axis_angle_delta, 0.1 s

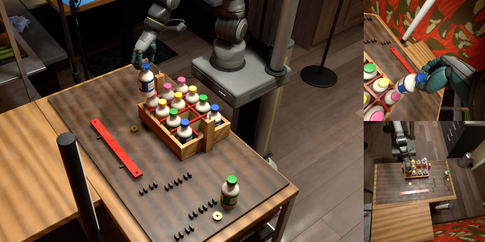R 494 86 268, 0 0 -100, 99 14 0, 20, tips 12 23 104, 20 55 105, 4 56 105. Base. Camera 992 979 977, -43 -59 -68, -81 58 0

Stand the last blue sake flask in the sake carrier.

position: -3.6 7.0 0.3; rotation: 0.02 0.02 1.00 9.0; gripper: 0.6; thumb: 0.3 2.7 -1.1; index: -0.2 -1.4 -0.5; middle: 0.0 -1.3 -0.6
base: 0.0 0.0 0.0
